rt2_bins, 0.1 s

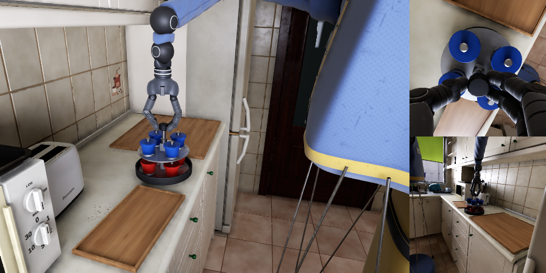R 677 -112 1093, 0 1 -100, -88 -48 -1, 26, tips 0 -25 176, 15 23 178, -15 23 178. Base. Camera 155 759 1462, 35 -86 -38, -92 -39 4

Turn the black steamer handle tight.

0 128 128 128 128 129 93 237 128 128 128 128 128 128 128 128 128 128 128 128
